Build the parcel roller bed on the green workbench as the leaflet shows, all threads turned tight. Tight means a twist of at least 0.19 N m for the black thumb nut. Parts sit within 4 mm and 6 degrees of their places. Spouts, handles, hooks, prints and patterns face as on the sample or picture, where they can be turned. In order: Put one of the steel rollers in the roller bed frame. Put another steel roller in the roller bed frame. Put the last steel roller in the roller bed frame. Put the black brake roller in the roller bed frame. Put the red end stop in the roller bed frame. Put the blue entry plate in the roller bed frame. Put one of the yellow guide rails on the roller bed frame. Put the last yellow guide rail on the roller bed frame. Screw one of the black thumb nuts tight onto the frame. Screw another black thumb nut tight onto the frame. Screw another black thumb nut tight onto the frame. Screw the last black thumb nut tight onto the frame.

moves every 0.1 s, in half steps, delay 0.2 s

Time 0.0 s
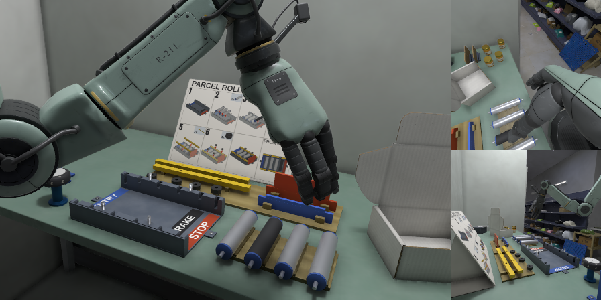C521 R538552382526585545540533414115t519487648i527625649m505626650r484626645e441541350

hold
R500504500
R500518500e500518500
R500536500e500536500
R500548500e498544499
R500550500e496544499
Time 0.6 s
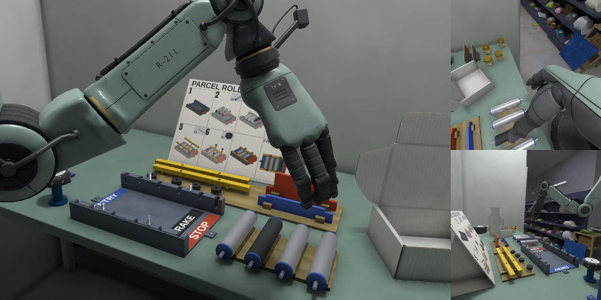C521 R538556382526585545540533414115t519487648i527625649m505626650r484626645e441545350

R500544500e498542499
R500534500e502540501
R500520500e506532502
hold
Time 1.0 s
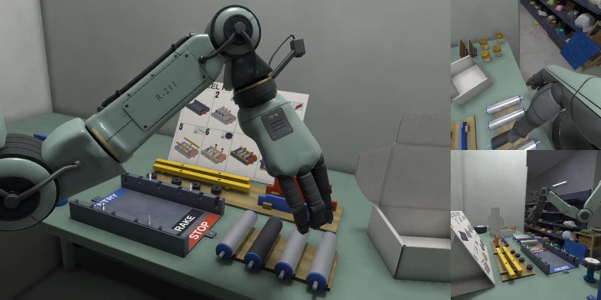C521 R538566382526585545540533414115t519487648i527625649m505626650r484626645e441554350

hold
hold
hold
hold
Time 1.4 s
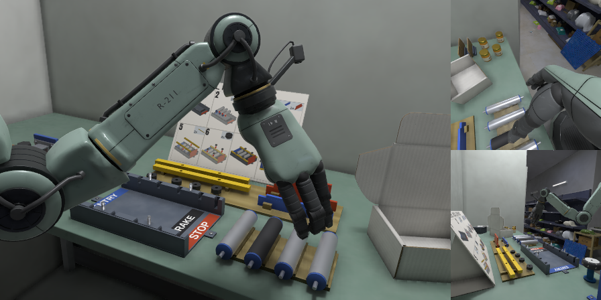C521 R538566382526585545540533414115t519487648i527625649m505626650r484626645e441556350

hold
Ri501500500r500490501
Ri502500500m502500500r500456495
Ri503500500r502427464
Rm502500500r503440441
Rr503472448
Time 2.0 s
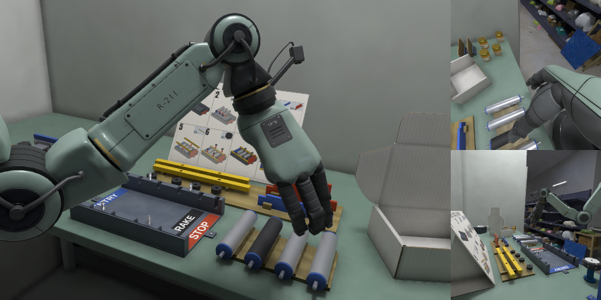C521 R538567382526585545540533414115t519487648i529625649m506626650r484593644e441556350

Rm501500500r501496472
Rr500500490
Rr500500495
R506508502498496499500t500503501i500494501m500497500
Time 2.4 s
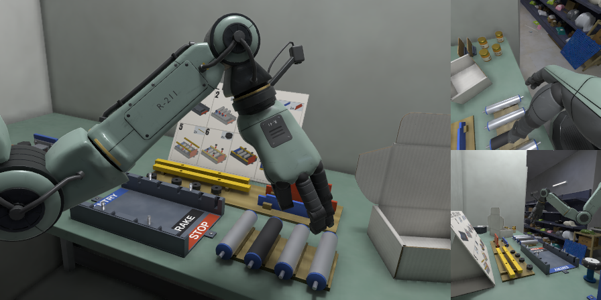C521 R538567382526585545540533414115t519487647i530625649m508626650r487548583e441556350

R518522503496490499500t500507501i500491501m500493500r500500499
R526532504492482500500t500510501i500489500m500490500
R527536506488474498500t500510500i500490500m500489500
R527538508487468496500t500510500i500490500m500490500
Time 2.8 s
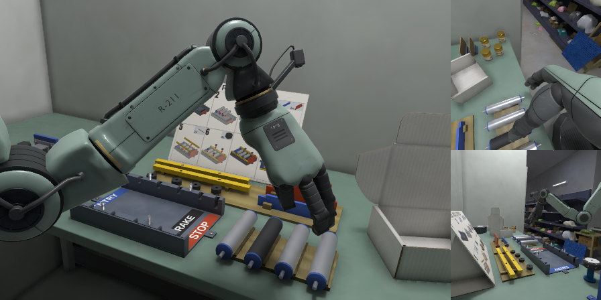C521 R540570382524586544545531416107t520492649i530617650m508620650r487548580e442556350

R526538510487466494500t500510500i500490500m500490500
R526538510487468494500t500510500i500490500m500490500
R527538508488468492500t500511500i500490500m500489500
R527538508488468490500t500511500i500489500m500489500
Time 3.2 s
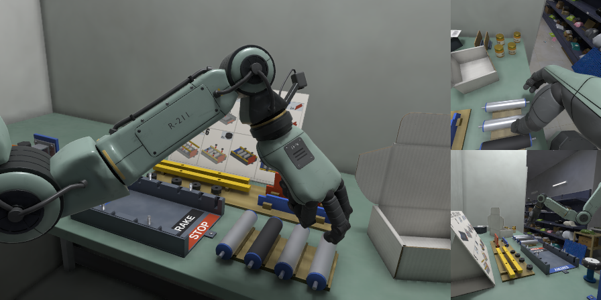C521 R546578384516590540564521426080t520505649i530603650m508607650r487548580e442556349

R525538508488468490500t500510500i500489500m500489500
R522538509488468490500t500510500i500495500m500489500
R522540511488468490500t500508500i500495500m500495500
R517542512492474491500t500502500m500496500
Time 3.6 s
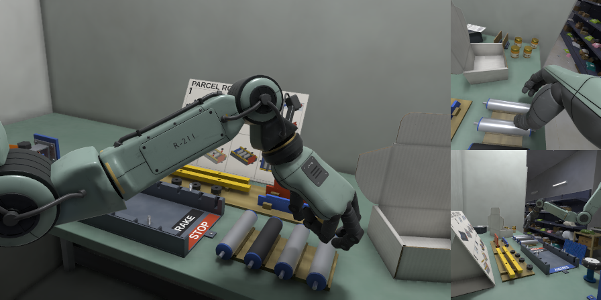C521 R552587386512593535581511443053t520519649i530590650m508593650r487548580e441557348

R513544512495484494500t500503500
R510534509499492498500t500504499i500497499m500496499r500500499
R505516506t500501500i501500500m500499500r500501500
R499502502501500498500t500501500
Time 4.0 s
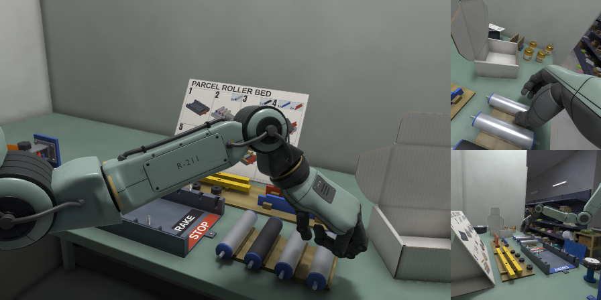C521 R555596388511594532590504457043t520524649i530586650m508587650r487548580e441557347

Rt500499500
Ri500501500
R501508502r500499500
R506522508
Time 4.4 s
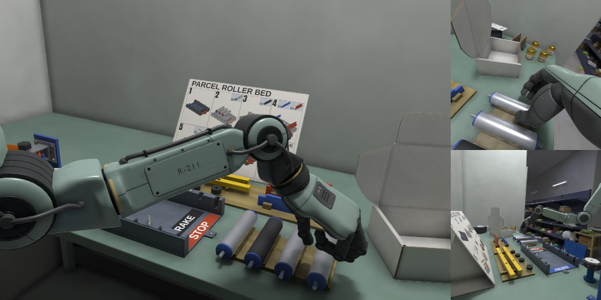C521 R555597389512594532590504457041t520526648i531586650m508586650r487549580e441557347

R509532513
R509534513500498500500
R507530512
R503524509
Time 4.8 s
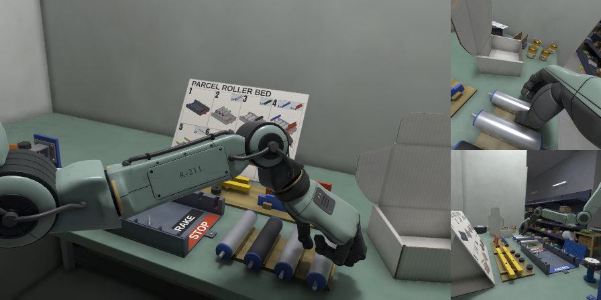C521 R557602391511594532590504458042t520525648i531587650m508586650r487548580e442556348

R500516506
hold
R500502500
hold
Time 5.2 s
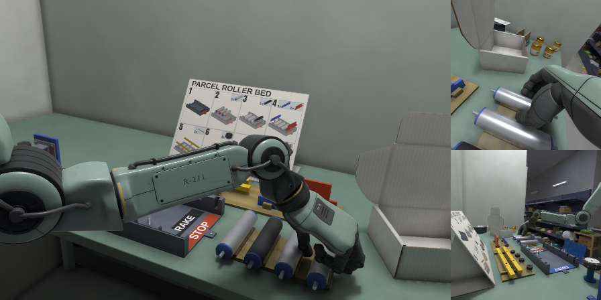C521 R557606392511594533591504458042t520525648i531587650m508586650r487548580e443556349

hold
Rt500503500i500496500m500497500
Rt500506500i500495500m500495500
Rt500509500i500495500m500495500
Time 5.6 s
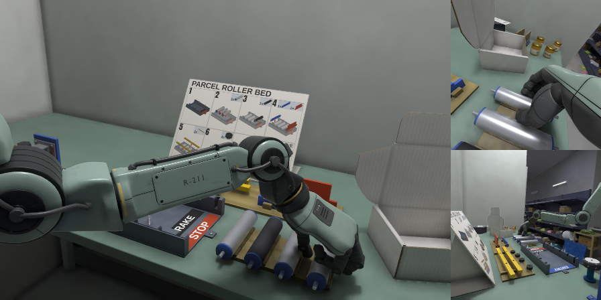C521 R558607392511594533591504458041t520526648i531586650m508586650r487548580e443556349

Rt500503500i500495500m500495500
Rt500499500i500499500m500499500
Rt501514497i499492498m500493497r500501498
Rt503530490i498486495m500486494r500500496
Rt504540485i497481494m499481492
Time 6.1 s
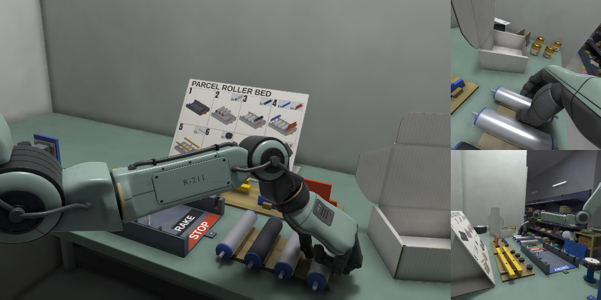C521 R558607392511594533591504458033t520529649i531581650m508582650r487548580e443556349

R499486502r500500496
R499464502t504538485i497479494m499480492r500500497
R491440503t504537486i498480494r500500497
R476422511t504535487i498481494m499482493r500501497
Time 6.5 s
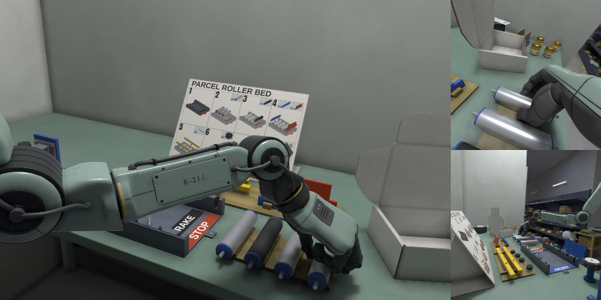C521 R557605392511594533591504458028t519533648i530581650m508581649r487548575e443556349

R453430523t504532489i498483495m499483494r500501497
R429456535t503530490i498484496m499485495r500501497
R412482542500500500500t503528491i498485496m500486495r500501497
R407494545t503526492i499486496
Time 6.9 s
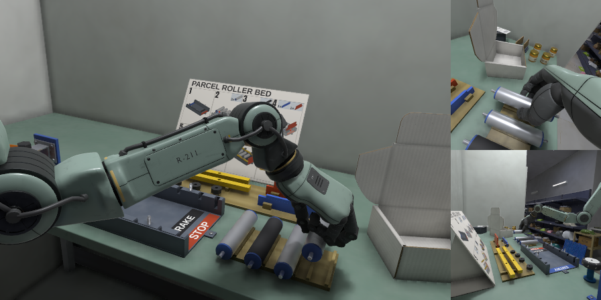C521 R550591396512594533591503458029t519532648i531580650m508580650r487549571e437558350

R406498547500500500500t503524492m500487495r500501498
R406500547t502523493i499487496m500488495r500502499
R405502544
R405500544500498500500t503525492m499487495
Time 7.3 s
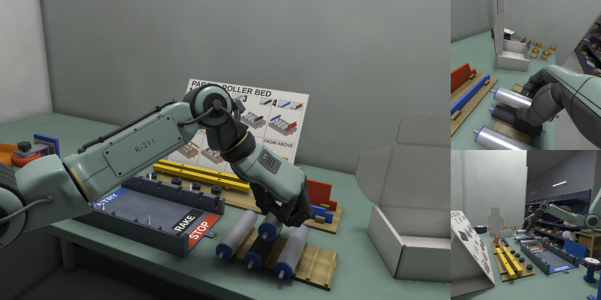C521 R530589405513594532591502458029t520532648i531580650m508581650r486551568e424563349

R404500546t503527491i498487496
R406500547t503528491i498486496m499486495
R407500545500500500500t503530491i498485496
R407500545t504530490
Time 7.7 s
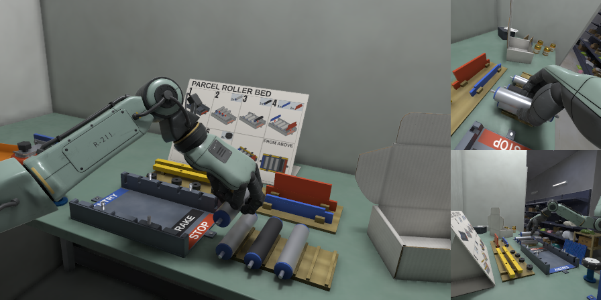C521 R509589415513594532591502458029t519532648i531580650m508580650r486552568e414565347

R407500545
R406500547t503529491
R404500546
R405502544498500499500t503527492i498486496
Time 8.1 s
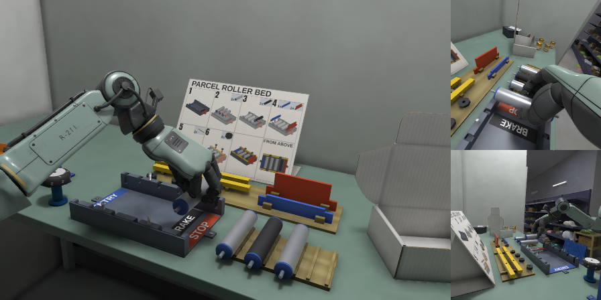C521 R489589424514594532591501458029t520532648i531580650m508580650r486552568e407566346

R407502545m499487495
R406500547t503526492i498487496
R407500545
R409504543499498502500
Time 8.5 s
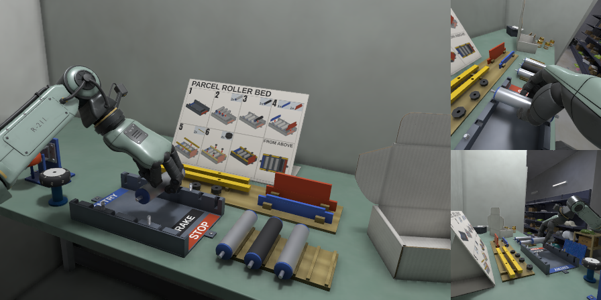C521 R468589433515594531590499457029t520532648i531580650m508580650r486552568e403566349

R419512540
R436524533
R456532522
R478534510
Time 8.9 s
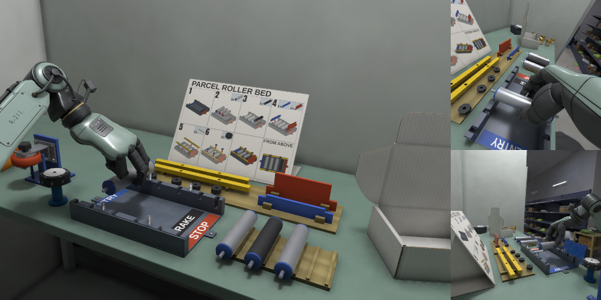C521 R449591442515594531591499458029t520532648i531580650m508580650r486552568e400565352

R493526502
hold
hold
hold
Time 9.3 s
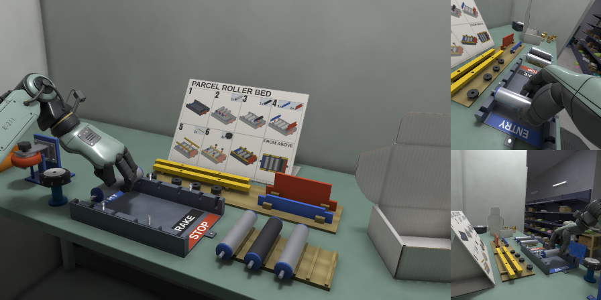C521 R445598444514594531591500458029t520532648i531580650m508580650r486552568e400565352

R500500500
R500504500
R499512498502500499500
R499516498505502497500
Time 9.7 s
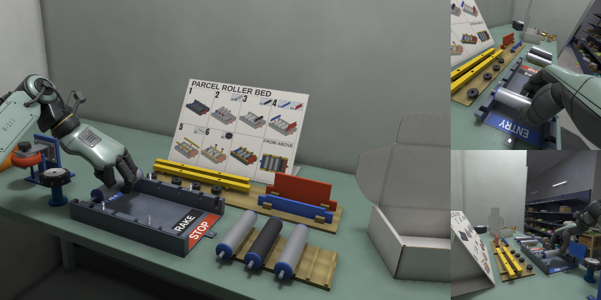C521 R445598444514594531591500458029t520532648i531580650m508580650r486552568e400566352

R498518499
R498516499500500500500
R500516500
R500514500
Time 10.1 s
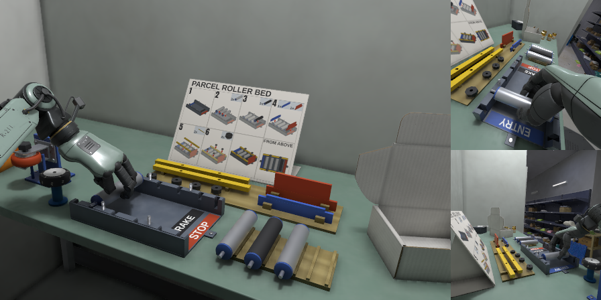C521 R445602444515593533591500458029t520532648i531580650m508580650r486552568e399566350

R500510500
R500506500
hold
Rt503527491i498486496
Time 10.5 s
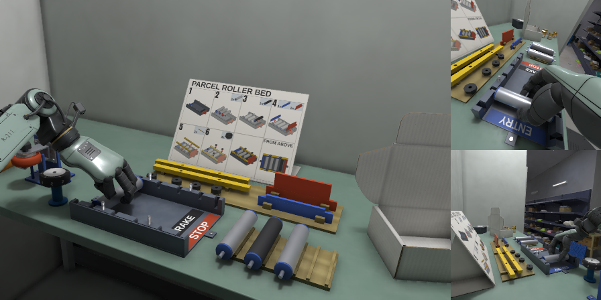C521 R445605444515593533591500458029t520532648i531580650m508580650r486552568e399566350

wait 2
Rt502514497i499493499m500493498
Rt500499500i501500500m500499500
Ri500501500m500501500
hold
Rt500500499i500501500m500501500
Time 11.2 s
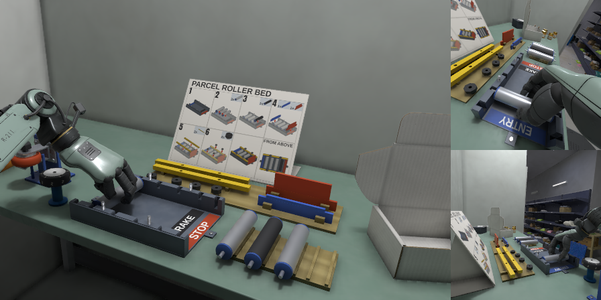C521 R445605444515593533591500458032t520530649i531581650m508581650r486552568e399566350

R501498498t500499500i500501500m500501500
R499480491t500495500i500505500m500505500r500500501
R501458482r500498505
R521448467m500503500r500499506
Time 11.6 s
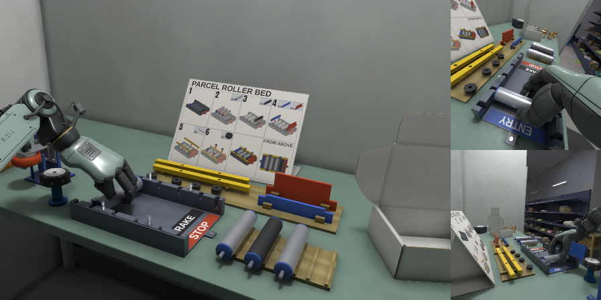C521 R445604443515593533591500458035t520529648i531583650m508583650r486552568e399566349

R547450456t500499501r500499506
R571468453r500499506
R587488454498500499500t500501500r500498505
R591498457r500498504
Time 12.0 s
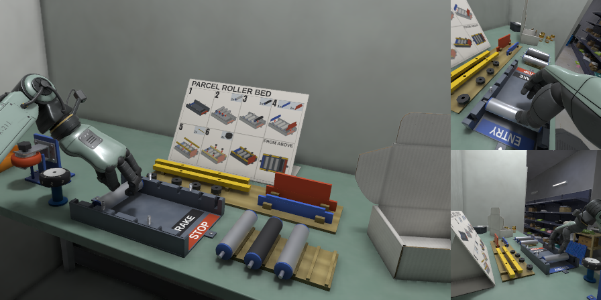C521 R452593436515593533591500458043t520525649i531587650m508587650r487550575e400567345

R593498457498500499500r500499502
R593498457
R593500455498500499500
R593500455
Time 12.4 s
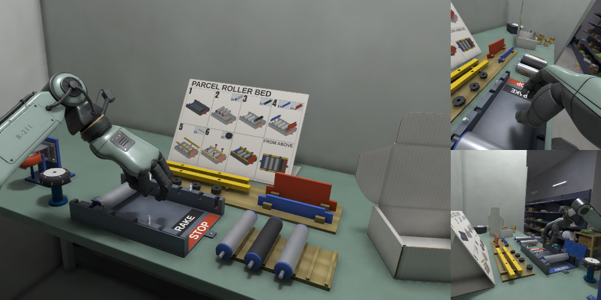C521 R472593426514594532591501458042t520526649i531587650m508587650r487548579e403567342

R593500457
R593500457498502499500
R593500457
R593500457498500499500
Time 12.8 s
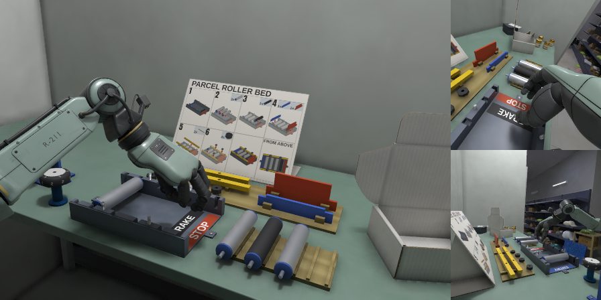C521 R492593417513594531591501459042t520526649i531587650m508587650r487548579e408567343

R593498457
R593500455498500499500
R593500457
R593498457
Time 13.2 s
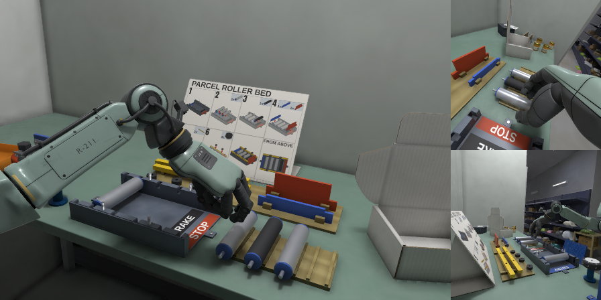C521 R513592407512595530591501459042t520526649i531587650m508587650r487548579e416565345

R592500459496502499500
R584506465
R571512472
R550520486
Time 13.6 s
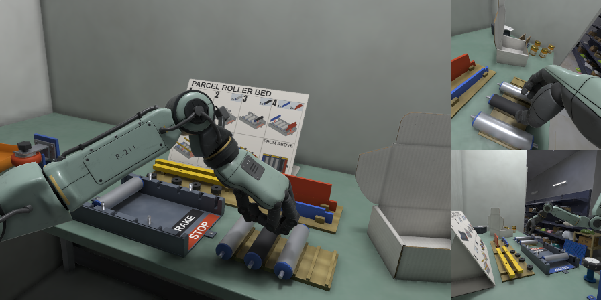C521 R533592398512595528591501459042t520526649i531587650m508587650r487548579e427562347

R530526499501500498500
R512520502
hold
R499500502
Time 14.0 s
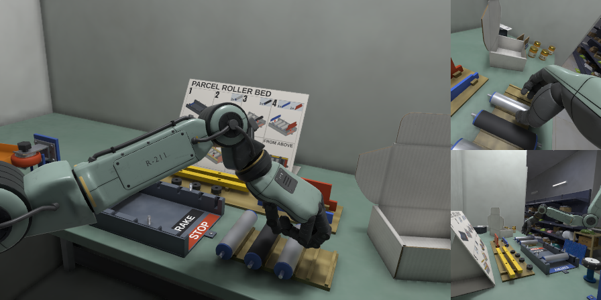C521 R542597396512595528591501459042t520526649i531587650m508587650r487548580e432560348

hold
hold
hold
R503514505
R503528509
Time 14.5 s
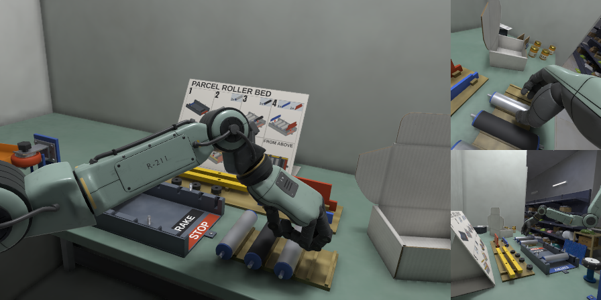C521 R542597396513595528591500458042t520526649i531587650m508587650r487548579e431560348

R505532510
R505532510
R504526507
R503520505
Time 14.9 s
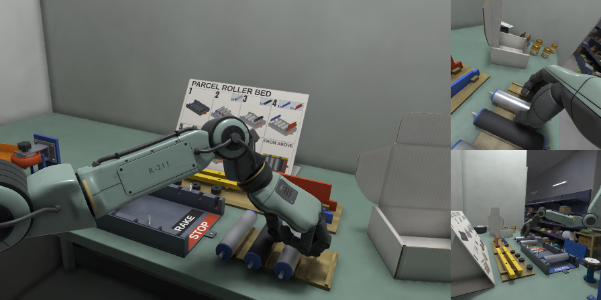C521 R543603398513595528591500459042t520526649i531587650m508587650r487548580e432560349

R501510502
hold
hold
Rt500501500i500497500m500498500
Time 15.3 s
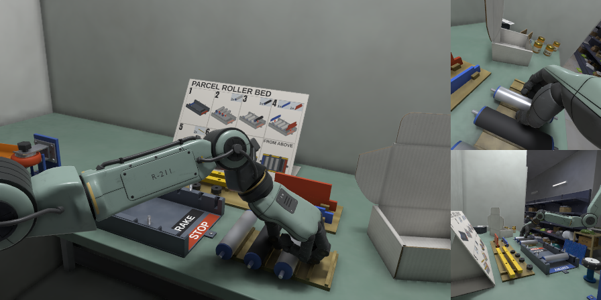C521 R544607399513595528591500459042t520526649i531587650m508587650r487548580e432560349

Rt500505500i500494500m500495500
Rt500508500i500494500m500495500
Rt500504500i499494500m500495500
Rt500498500i499498500m500495500
Rt500507498i499495498m500496498
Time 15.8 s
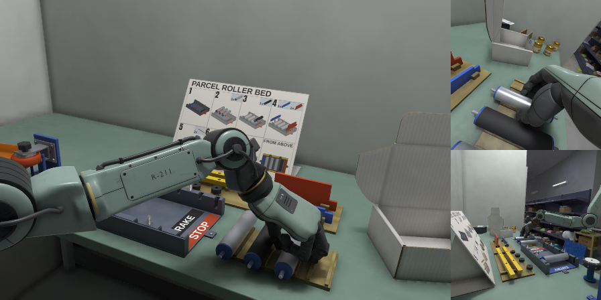C521 R544607399513595528591500458033t520530649i531582650m508582650r487548579e432560349

Rt502524494i499488497m500491496r500501497
Rt504538487i498482494m499485493r500500496
R500496500t505540485i498480494m499483493
R500474500m499482493r500500497
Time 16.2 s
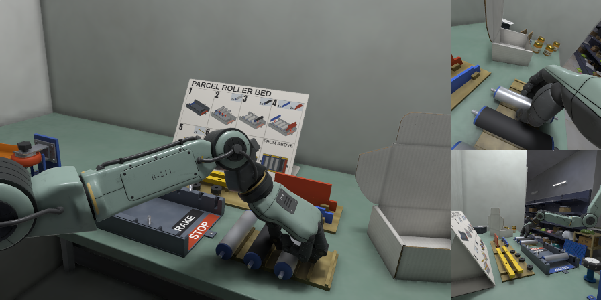C521 R544607399513595528591500458030t519531648i531580650m508580649r487549578e432560349

R498450501t504537486r500500497
R480428511t504535487i497481494m499483493r500500497
R461422519t503531489i497483495m499485494r500501497
R434444530t503528491i498484496m500486495r500501497
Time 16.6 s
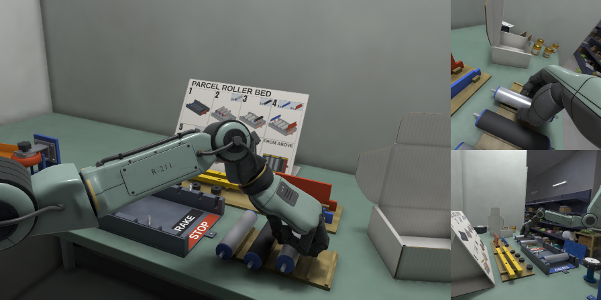C521 R543600399513595528591500458029t519532648i531580650m508580650r487549574e432560350

R414472541t503526492i498485496m500487496r500501497
R404492546499500502500t503525493i498486496m500488496r500501497
R404498548t503524493i498487496
R404502548501498502500t503522494m499489496r500501498
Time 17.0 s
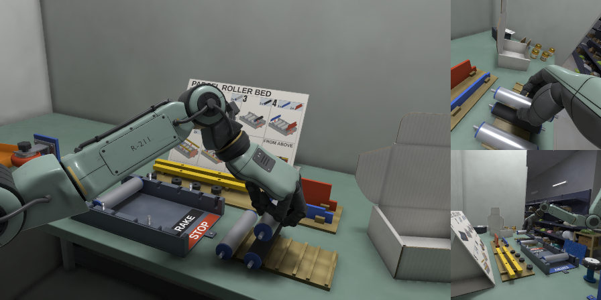C521 R528589406513595528591500458029t519532648i531580650m508580650r487550570e423563350

R404502546i499488497r500501499
R402500545501500504500
R402500547t503524493
R402502547
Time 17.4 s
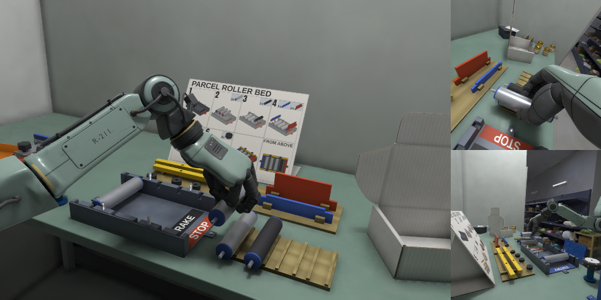C521 R507589416512595529591501458029t519531649i531580650m508580650r486551567e414565348

R402502547
R402500545t503525492i498487496
R402500545
R404502546501498504500
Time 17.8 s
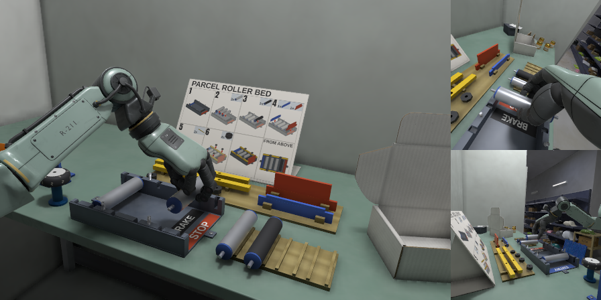C521 R485589425512595529591501458029t519531648i531580650m508580650r487551567e408566348

R409506543t503527492i498486496m500488495
R424518537501500502500i498485496m500487495
R441530528t503528491
R466536517
